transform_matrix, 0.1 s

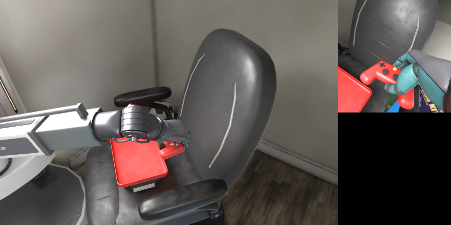R 605 407 781, -15 21 -97, 48 87 11, 52, tips 15 12 123, 20 80 123, 4 78 123, -12 76 119, -28 76 107. Camera 935 -46 1345, -47 63 -62, 80 60 -1
matrix: -0.864 0.479 -0.154 0.605 0.445 0.871 0.210 0.407 0.234 0.113 -0.966 0.781; gripper: 0.052; thumb: 0.015 0.012 0.123; index: 0.020 0.080 0.123; middle: 0.004 0.078 0.123; ring: -0.012 0.076 0.119; little: -0.028 0.076 0.107

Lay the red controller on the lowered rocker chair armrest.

matrix: -0.871 0.469 -0.143 0.652 0.438 0.875 0.206 0.375 0.222 0.116 -0.968 0.775; gripper: 0.038; thumb: 0.015 0.045 0.113; index: 0.020 0.060 0.120; middle: 0.004 0.067 0.120; ring: -0.012 0.072 0.119; little: -0.029 0.074 0.107
